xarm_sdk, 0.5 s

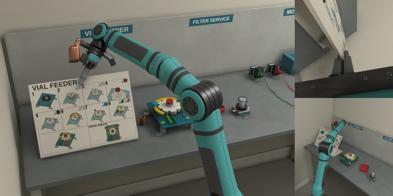R 815 30 253, -3 70 -71, -73 47 50, 3. Camera -206 934 1012, 51 -68 -53, -79 -61 2
arm.set_servo_cartesian([815.2, 30.4, 252.7, 145.0, 29.9, -142.0])
arm.set_gripper_position(22)

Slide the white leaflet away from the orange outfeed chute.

arm.set_servo_cartesian([772.7, 108.5, 260.1, 144.4, 29.7, -142.8])
arm.set_gripper_position(0)
